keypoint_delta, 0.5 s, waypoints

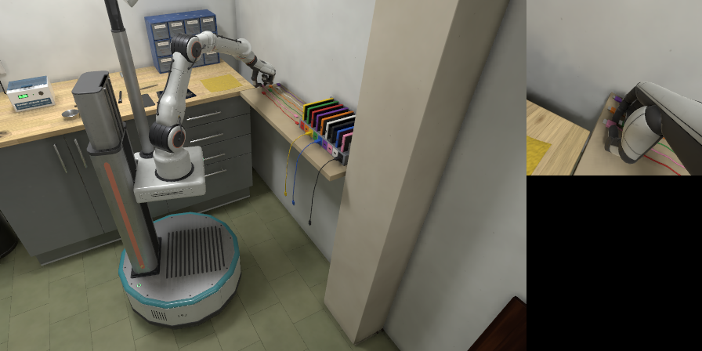R -9 812 1855, -3 99 15, 90 -4 43, 1, tips 24 50 154, 26 82 157, 9 63 93, -15 59 83, -31 58 75. Base. Camera 1728, -1 61 79, 100 1 0

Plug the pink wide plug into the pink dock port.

R498492500500502497508501501t502512494i503488494m500500500r500500499l501500500 B500500500
